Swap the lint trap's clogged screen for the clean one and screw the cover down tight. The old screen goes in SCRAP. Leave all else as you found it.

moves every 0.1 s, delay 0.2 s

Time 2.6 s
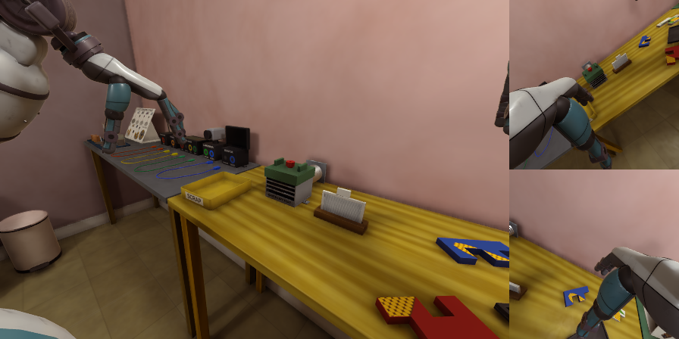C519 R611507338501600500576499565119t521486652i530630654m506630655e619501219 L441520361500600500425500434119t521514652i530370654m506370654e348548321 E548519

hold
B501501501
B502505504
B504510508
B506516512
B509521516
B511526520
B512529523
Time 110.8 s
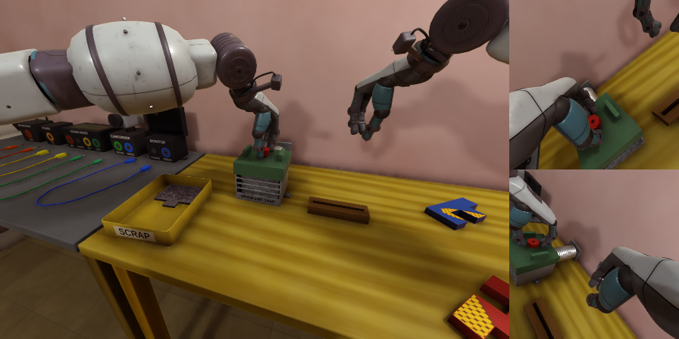C527 R568533373498599511484489598015t521540653i530576654m506576654e649521263 L507551389500600500452500412040t522472653i530412654m506412655e390510317 E505527

L492500529500491500500e512496505
L504500529500491500500e520497509
L518501521500491500500e527495511
L526500511501491500500
L527500496501491501500t502499500
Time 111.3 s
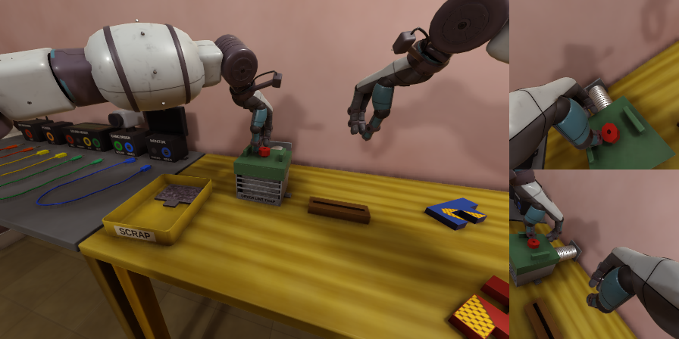C527 R568532372498599511484489598015t521540653i530576654m506576654e649521263 L506551401500600499464499407041t521473653i530412654m506412655e395509319 E505527

L522500482501490501500
L511501472501490500500t503502501
L497501470500491500500t502504501e491490493
L482500476500491500500e483491490
L473499485500491500500t499501500e479494489
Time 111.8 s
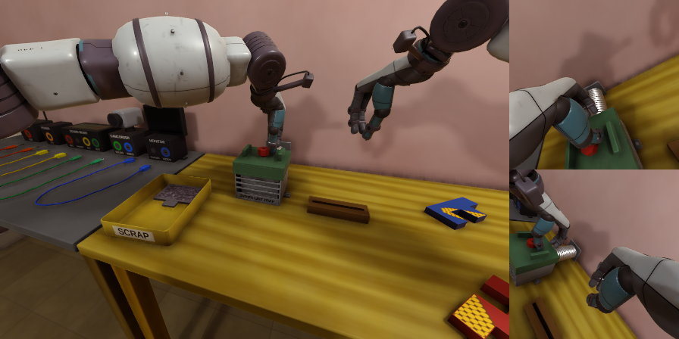C527 R568532372498599510484489598015t521540653i530576654m506576654e648521263 L514551393500600500482500402039t522471653i530412654m506412655e402504321 E505527

L470501500e480500491
L473500514
L484500525
L498501530
L515501527
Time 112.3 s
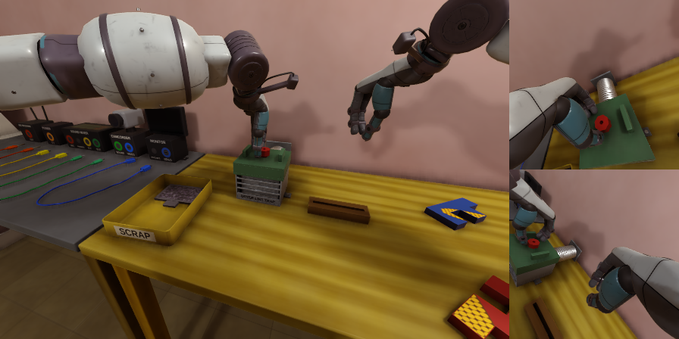C527 R568532372498599511484489598015t521540653i530576654m506576654e649521263 L502551394500600500490500401041t521473654i530412654m506412655e395503317 E505527

L526501517e528497511
L531500501t502499500
L529499486t503500500
L517500473t503503500
L503500468
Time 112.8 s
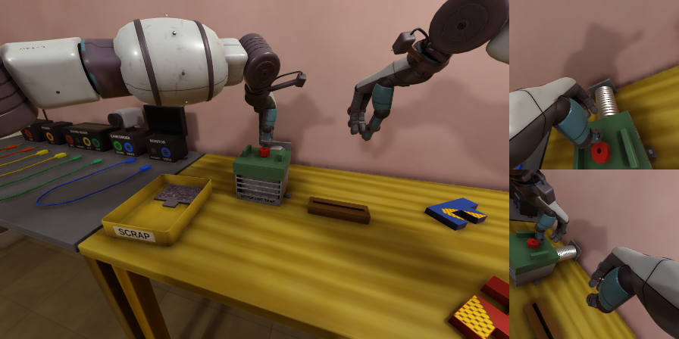C527 R568533373498599510484489598015t521540653i530576654m506576654e648521263 L512551400500600499490499401036t521469653i530412654m506412655e406504322 E505527

L485500473e479495490
L476500481t499501500
L481500491
hold
L501500500
